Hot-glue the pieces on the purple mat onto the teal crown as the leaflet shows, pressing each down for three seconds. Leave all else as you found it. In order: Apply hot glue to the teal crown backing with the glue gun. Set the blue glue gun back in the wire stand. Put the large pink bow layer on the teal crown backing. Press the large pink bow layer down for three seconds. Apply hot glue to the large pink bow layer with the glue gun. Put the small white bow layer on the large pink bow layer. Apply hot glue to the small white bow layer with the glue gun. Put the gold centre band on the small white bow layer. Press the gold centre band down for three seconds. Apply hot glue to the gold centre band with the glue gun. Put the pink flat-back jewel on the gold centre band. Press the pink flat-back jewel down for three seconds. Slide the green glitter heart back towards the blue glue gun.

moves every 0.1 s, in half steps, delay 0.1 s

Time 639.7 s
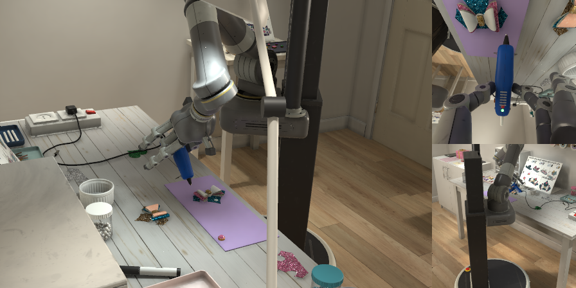C523 R478648591471580553412500452028t500472675i530600674m500524678r470594676e488551644

R449510536475548491500
R449510536474548494500
R449510536475548497500
R453512535477544499500
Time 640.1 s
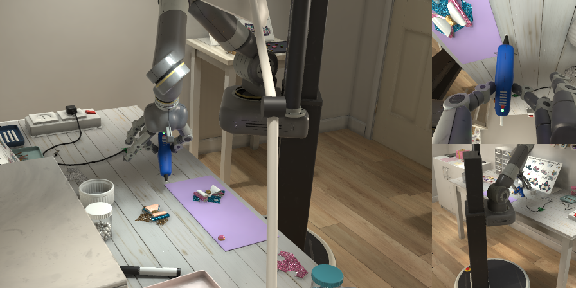C523 R467651599495590543401500488028t500472675i530600674m500524678r470594676e476550660

R458514532480538500500e474494567
R470526523486530501500e476504548
R481536515490520500500
R491534506
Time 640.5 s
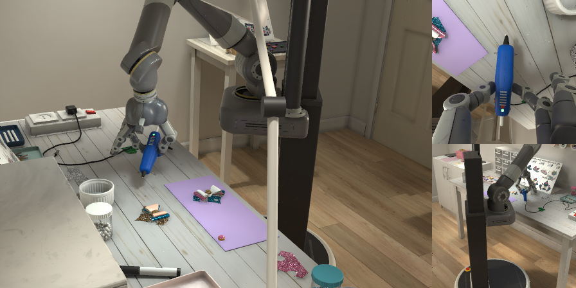C523 R458656606506596529402500518028t500472675i530600674m500524678r470594676e470549674

R498526502
R500522500
R500518500
R500510502
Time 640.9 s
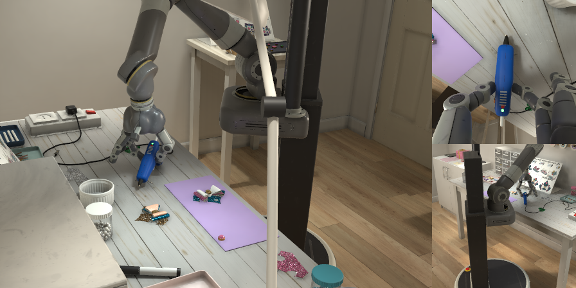C523 R457662606507596527402501522028t500472675i530600674m500524678r470594676e468551674

R500502502t500517494m500474490
Rt500506498m500491497
Rt500499500m500501500
Rt500498500m500502500
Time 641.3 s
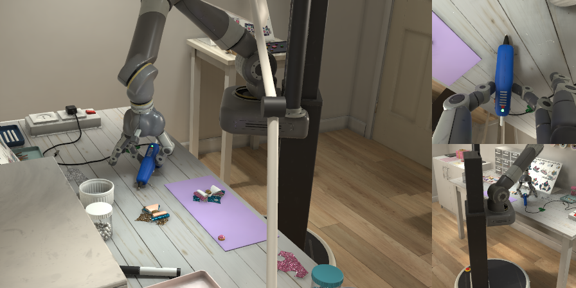C523 R457664607507596527402501522029t500472675i530600674m500524678r470594676e467551674

Rt500497500m500503500
Rt500496500m500503500
Rt500495500i500512493m500505500r500514493
Rt500497500i500514491m500504500r500520489
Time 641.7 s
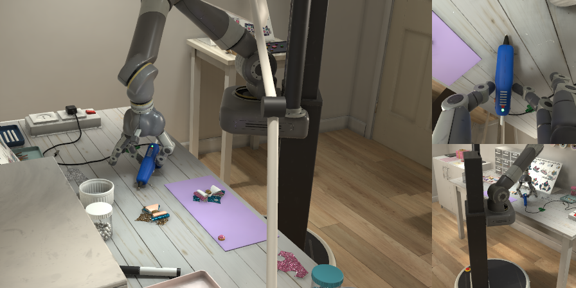C523 R457664607506596527402501521036t500469676i530600674m500528678r470594676e467551674

Rt500499500i500513491
Ri500506495r500518488
R500498500t500496500i500514488m500504500
R499482494t500491500m500509500r500509493
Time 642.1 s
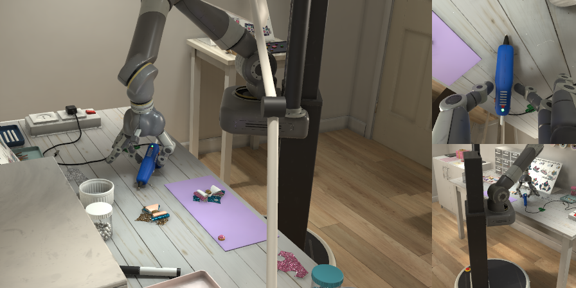C523 R457664607506596527402501521042t500466676i530610669m500532678r470615665e467551674

R498464490
R497448486r500502498
R496440482i500508493e516484498
R498448484i500505496e512488499
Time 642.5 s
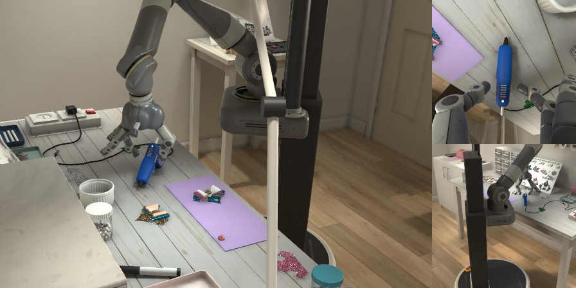C523 R456656605506596527402500521058t500459676i530619662m500540678r470623659e470549674

R498464490i500505496r500503497e508492498
R499482496
hold
hold
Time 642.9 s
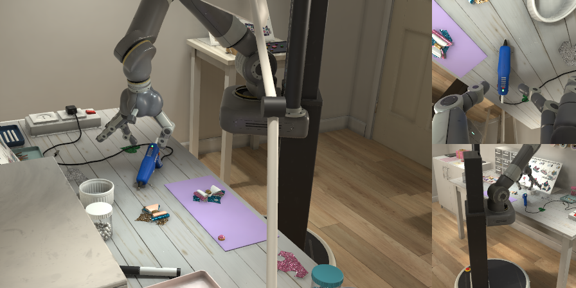C523 R456648602506596527402501521060t500457676i530624658m500540678r470622659e472547674

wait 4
Rt500497501m500503501
Rt500485504m500515503
Rt500467504m500528503
Rt500456500m500541500
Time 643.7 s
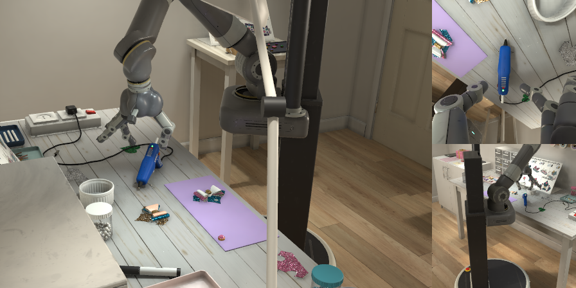C523 R456648602506596527402501521074t500451678i530623658m500548680r470622659e472547674

Rt500463497m500537497
Rt500476495
Rt500489497
Rt500494498
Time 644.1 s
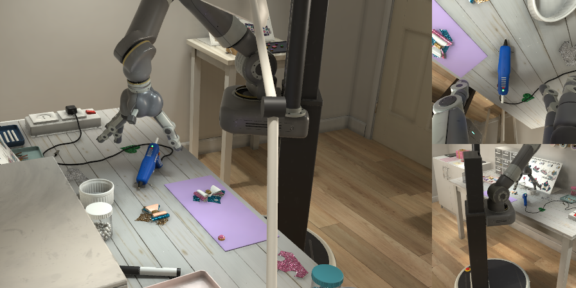C523 R456648602506596527402501521152t500411677i530623658m500589679r470622659e472547674

Rt500497499
R506502490498498500500t500507500m500492500r500502498
R517504476498490502500t500512500m500488500
R527508465497484503500t500511500
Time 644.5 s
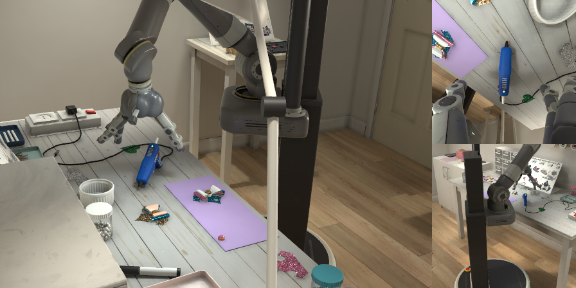C523 R457649601506596526402500520151t500411677i530623658m500586679r470622659e472547674

R532510458494480501500t500509499m500490499
R531510456494478501500t500507499m500490499
R534512451494478501500t500507499m500489499
R538512449494478501500t500507500m500489500
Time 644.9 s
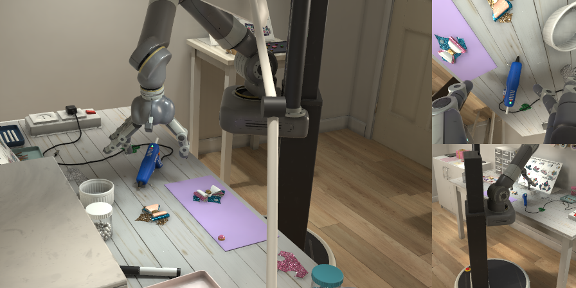C523 R464651591500597523400500504125t500423676i530623658m500571678r470621660e473548668

R536512451494476501500t500507500m500488500e499518469
R536512451494476499500t500507500m500487500
R536512451494476499500t500508500m500488500
R538510449494476499500t500509500m500488500
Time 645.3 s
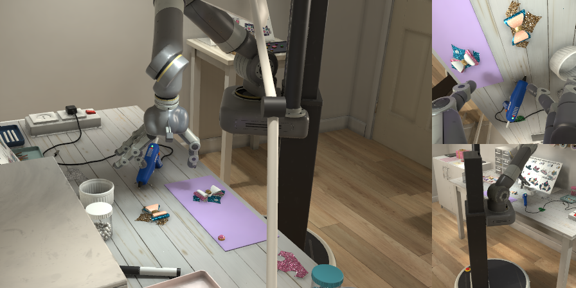C523 R472654580497598519401499486103t500430676i530623658m500557678r470621660e473552660

R538512449494478499500t500509500m500488495
R536514449494476499500t500509500m500488491
R536512451492476500500t500510500m500487484
R538512450491476498500t500510500m500488487
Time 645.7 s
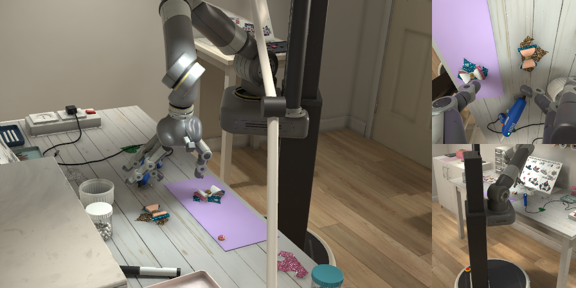C523 R480657568494599514405499467079t500440676i530623658m500541672r470621660e475556652

R536510449493476497500t500510500m500489491e505524468
R536512449494478499500t500510495m500490496e505526466
R536512451494478499500t500512490m500494499
R536512451493476497500t500512486m500495500
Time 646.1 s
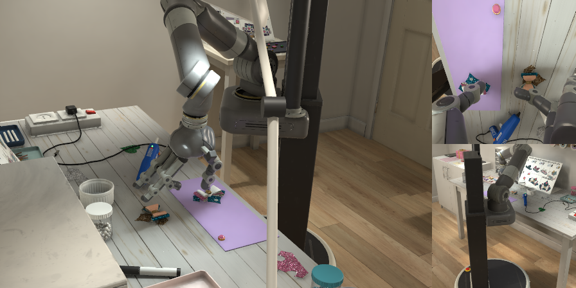C523 R488659556493599509413498451053t500452674i530623658m500528660r470621660e477561644

R536512449493476497500t500512485m500496500
R536512449493476497500t500511490
R536512451495476497500t500508495
R536512451495478497500t500506499
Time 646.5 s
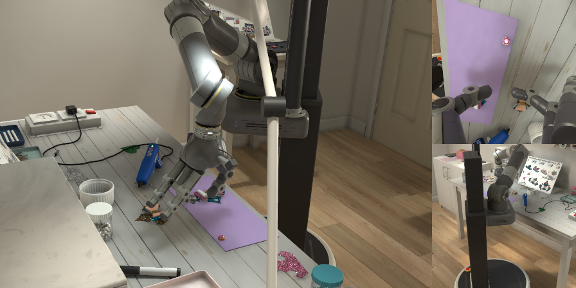C523 R496662544494600503424497435034t500467658i530623658m500524660r470621660e480566636

R536512449493478497500t500505500
R533510454493478497500
R530510459495480497500t500504500i500500499m500497499r500502498
R527510463495482497500i500501498m500499500r500503497e509528477
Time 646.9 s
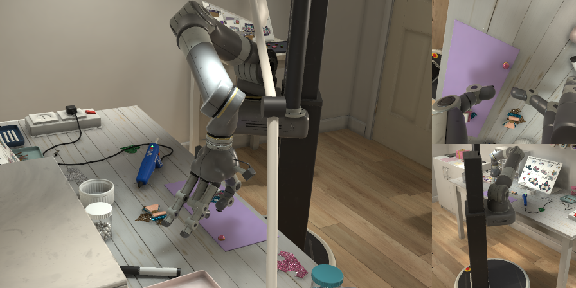C523 R504665534496600499436497423028t500472657i530623658m500523660r470621660e485572628

R524508468495486497500t500501500i500501499m500497499
R516504478497490497500t500503499i500500499m500494498r500500499
R508502490t500501500i500505496m500501500r500505496
Rm500503501r500503497
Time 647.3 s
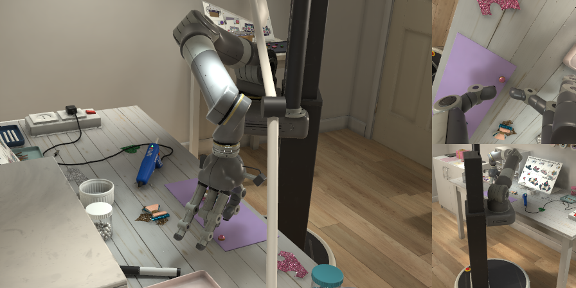C523 R508666527498600497444497417021t500474657i530619662m500519659r470619662e487577624

Ri500505496r500503497
Ri500505496r500505496
Rr500505496
Rr500505496
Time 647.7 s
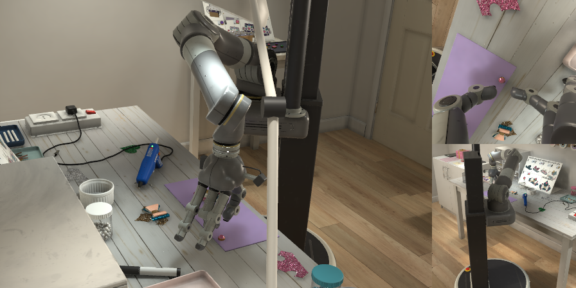C523 R508666527498600497444497417025t500475658i530624658m500523660r470619662e487577623

Rr500504496
hold
Rr500502498
Rr500504496
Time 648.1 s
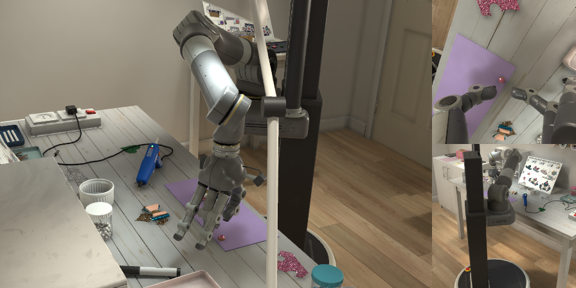C523 R508666527498600497444497417025t500475658i530623658m500523660r470621660e487577624

R500510502r500503497
R502530502500498502500r500504496
R502540500r500503497
R502536500
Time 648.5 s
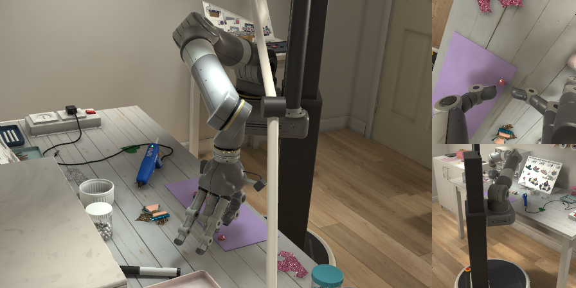C523 R509671527498600497444496417025t500475658i530623658m500523660r470621660e487578623

R500528502
R500524502r500503497
R500518500
hold
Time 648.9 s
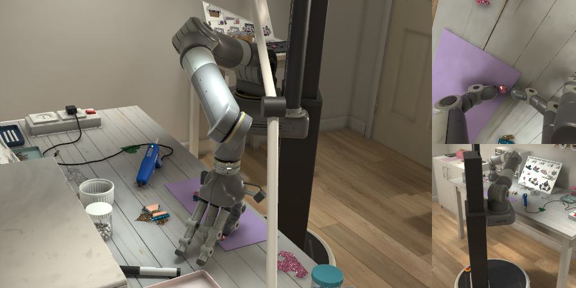C523 R509677527498600497444497417025t500475658i530623658m500523660r470620661e487582622

R498502500r500503497
Rt500504500i500501499m500496500r500505496
Rm500495500
Rt500504500
Rt500504501i500502498m500495500
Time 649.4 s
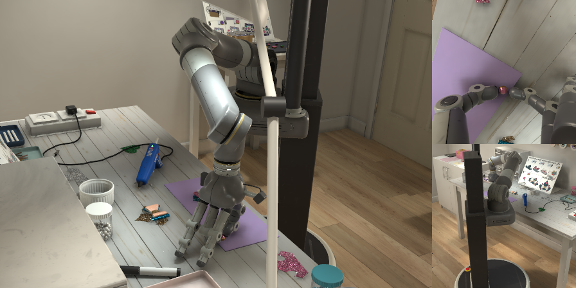C523 R509677528498600497444497417019t500477657i530623659m500520660r470622660e487582622

Rm500495500
Rm500495500
Rt500504500m500495500
Rt500504500m500495500
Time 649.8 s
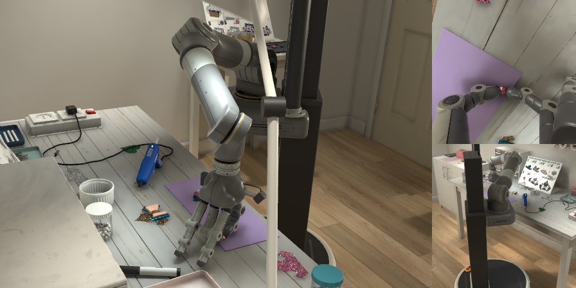C523 R509677528498600497444497417012t500479658i530622659m500514660r470623659e487582622

Rt500500499m500499500
Rt500501499i500500499m500497498r500499500
Ri500497502m500496497r500496503
Rt500503499i500495504m500496498r500495504
Ri500497502r500497503
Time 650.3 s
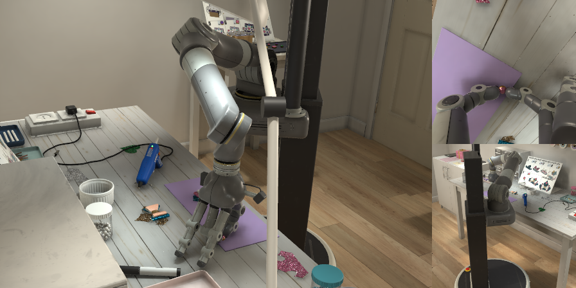C523 R509677527498600497444496417010t500479658i530619662m500513660r470619662e487582622

Ri500499500r500499501
hold
R500502500
R500496500
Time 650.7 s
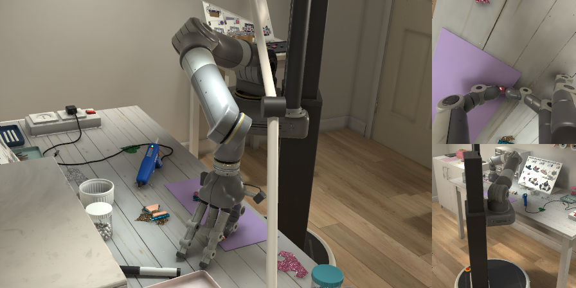C523 R509677527498600497444496417010t500480658i530611668m500513659r470615665e487582622

R500486500
R500472502
R499462506i500505497r500499501
R497464525500506502500e488474521
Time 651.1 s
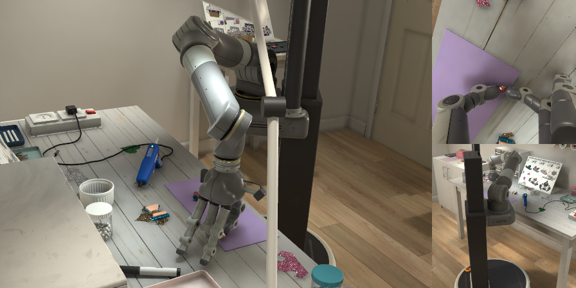C523 R509674527498600497444496417009t500480658i530609669m500513660r470615666e487580622

R496472548501512504500
R495480569503516505500
R494486583504518507500
R493490590506520507500i500499500
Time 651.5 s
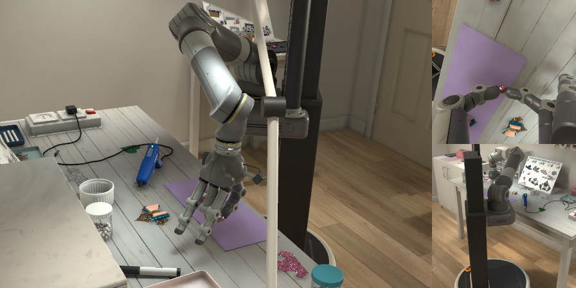C523 R508668537494600498438495422009t500480658i530614666m500513660r470613666e484572629

R494490594505522505500e481454551
R494488592505520505500i500498501e483458553
R491490590508520506500i500495503e493458549
R494492583508520506500i500494504e497462544
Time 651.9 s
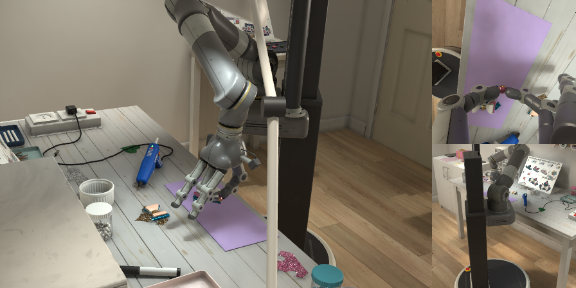C523 R506665558489599502427493432009t500480658i530612667m500513660r470613666e480560642

R495498571505516505500
R496510546505510503500
R499522521
R499518506502502500500
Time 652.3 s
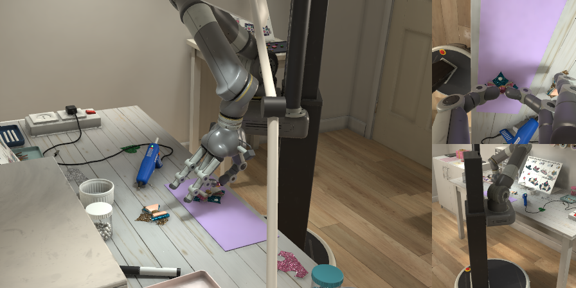C523 R505665573486599506420492441009t500480658i530607670m500513660r470613666e480554650

hold
hold
R500500500502500500500
R500500500
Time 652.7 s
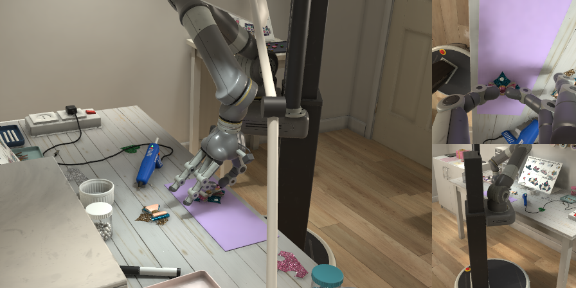C523 R505668574486599507419493442009t500480658i530606671m500513660r470613666e479554649

hold
hold
R500516500
R500530498
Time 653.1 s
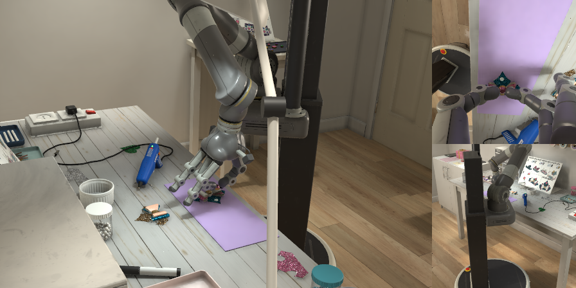C523 R505668574486599508419493442009t500480658i530606671m500513660r470613666e479554649

R502532498498498500500
R502526500
R500520502
R500518500
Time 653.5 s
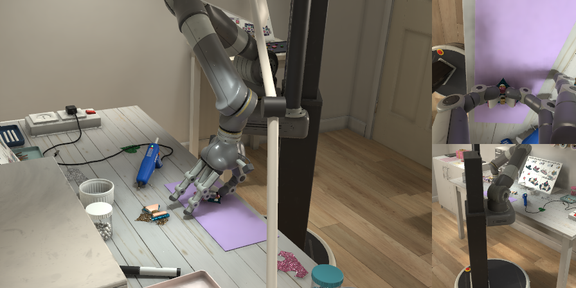C523 R505675574486599507420493441009t500480658i530606671m500513660r470613666e478557647

R500510500
Ri500499500m500497499
Rt500501500m500499500
Rt500499500i500500501m500501500
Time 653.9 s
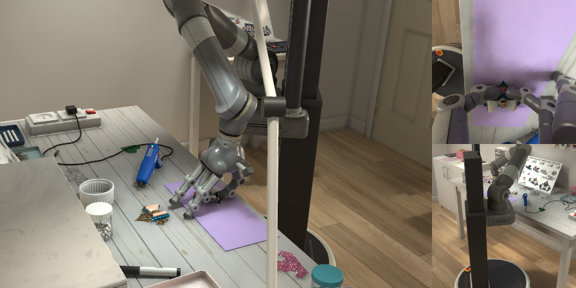C523 R505677574486599507419492441009t500480658i530606671m500513660r470613666e478558646

Rt500497500m500502500
Rt500496500i500500501m500504500
Rt500496500i500500499
Ri500499500
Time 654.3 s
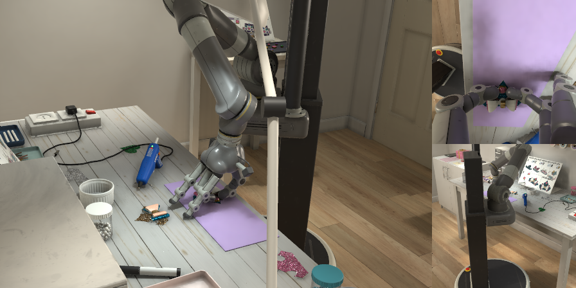C523 R505677574486599507419492441014t500478658i530607671m500515660r470613666e478558646

Ri500498500
Rt500501500i500501499
R500488502e495500505
R498474500500500498500i500503497
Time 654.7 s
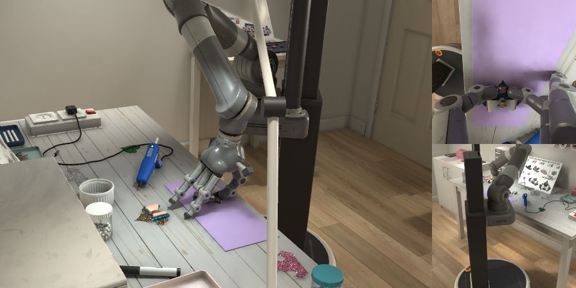C523 R505676573485599506419492441017t500476658i530603673m500517660r470613666e478558646

R488476494492500494500t500501500i500507495m500502499r500503498
R481486488486500491500t500501500i500513491m500502500r500507495
R479498490486500491500t500501500i500519486r500507494
R486508493488498492500t500501500i500520485r500506495
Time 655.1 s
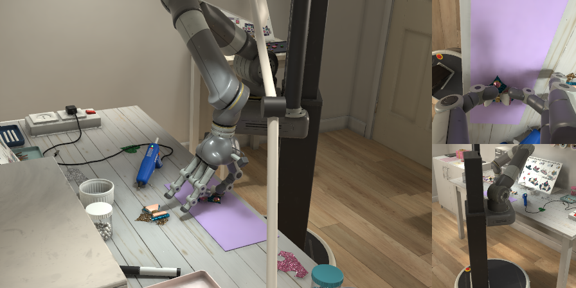C523 R502672572490599499419491442017t500477658i530605672m500518660r470617664e475557651

R493514495493498495500r500506495
R498514498i500510492r500504496
R500510500i500508493
Ri500505496r500501499
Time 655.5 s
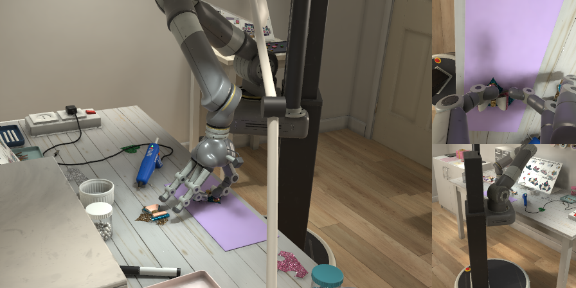C523 R501674571493600495419491441017t500479657i530620661m500518660r470622659e471558654

R500502500t500500501i500503497r500505496
Rr500505496
hold
hold
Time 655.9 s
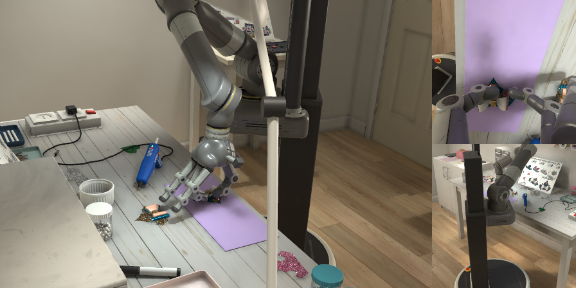C523 R501675571493600495419491441016t500479657i530624657m500518660r470625657e471558654

Rt500500502
hold
hold
hold
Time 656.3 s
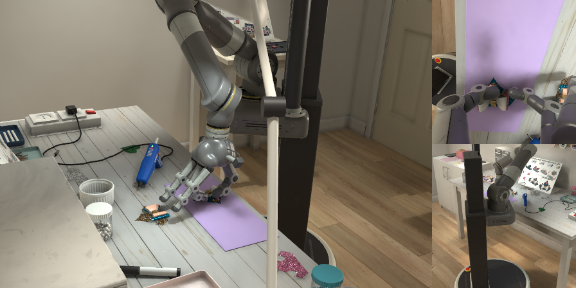C523 R501674571493600495419491441016t500479658i530624657m500518660r470623658e471558654

Rt500499501
hold
hold
hold
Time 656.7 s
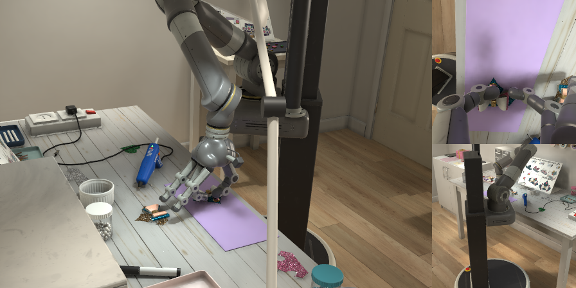C523 R501674571493600495419491441016t500479658i530624657m500518660r470623658e471558654

Rt500498501
hold
hold
hold
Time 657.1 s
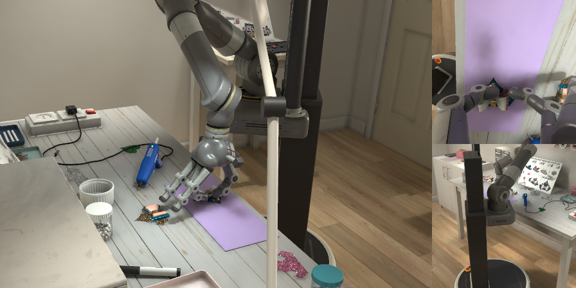C523 R501674571493600495419491441016t500479658i530624657m500518660r470623658e471558654

hold
Rt500499502
hold
hold
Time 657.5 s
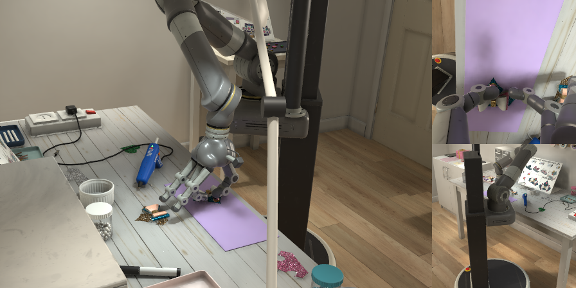C523 R501674571493600495419491441016t500479658i530624657m500518660r470623658e471558654

hold
hold
hold
Rt500498501
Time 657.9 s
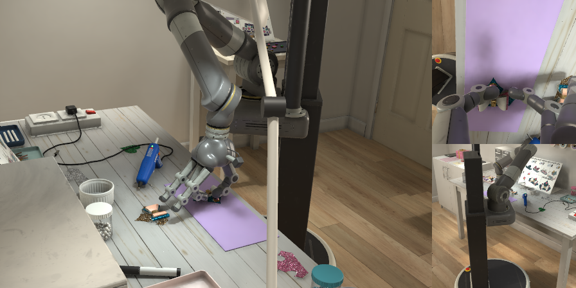C523 R501674571493600495419491441016t500479658i530624657m500518660r470623658e471558654

hold
hold
hold
hold
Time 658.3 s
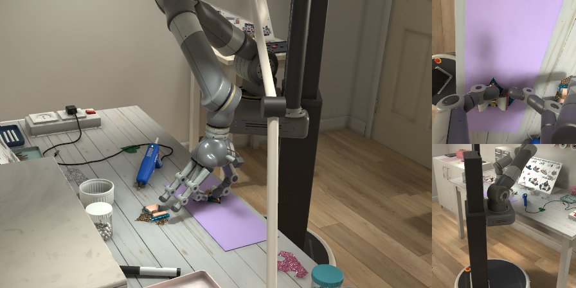C523 R501674571493600495419491441016t500479658i530624657m500518660r470623658e471558654

hold
hold
hold
hold
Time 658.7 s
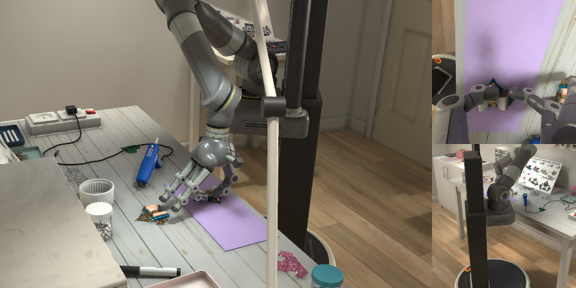C523 R501674571493600495419491441016t500479658i530624657m500518660r470623658e471558654

hold
Rt500498502
hold
hold
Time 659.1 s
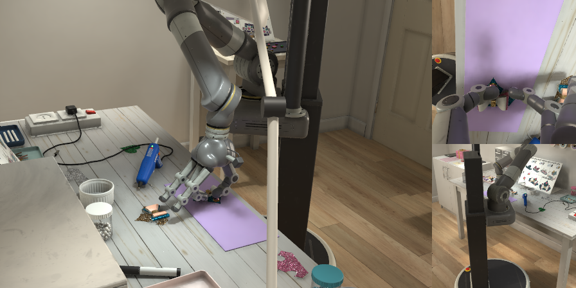C523 R501674571493600495419491441016t500479658i530624657m500518660r470623658e471558654

R500484502
R503462503t500494502m500505500
R512448508t500488500m500513500
R521444512t500483503m500521508e513472522
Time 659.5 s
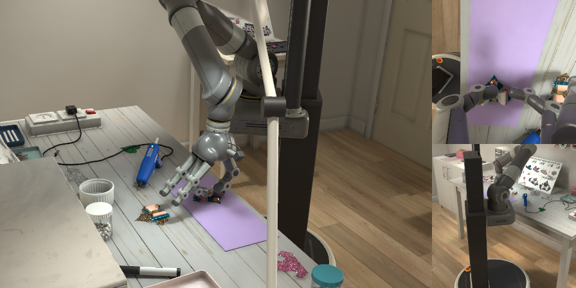C523 R502669571493600495420491441021t500476660i530624657m500521660r470623658e472556656

R528442514t500483507m500518509e513472524
R530442516
R526450515
R521462512r500502498
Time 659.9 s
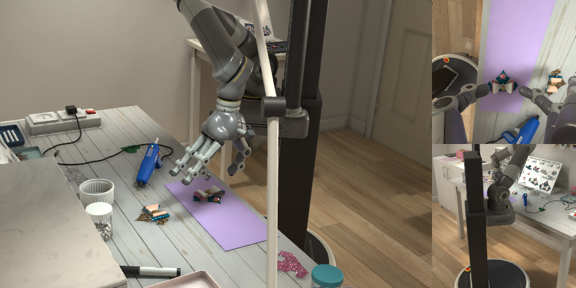C523 R508656574493600494420491441058t500458665i530624657m500540669r470623658e476549661

R512480506t500498501
Rt500501500
R500500500t500501499
Rt500501499
